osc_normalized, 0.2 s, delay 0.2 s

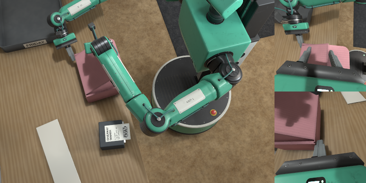R 727 -117 60, -15 75 -65, 98 20 1, 0. L 603 -80 184, 13 -58 -80, -99 -1 -16, 60. Base. Camera 589 653 1310, -10 -37 -92, -97 26 0

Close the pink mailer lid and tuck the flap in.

[0.000, 0.000, 0.000, 0.000, 0.000, 0.000, 0.99, -0.031, 0.005, -0.083, 0.003, -0.193, -0.004, 0.09, 0.000, 0.000, 0.000]
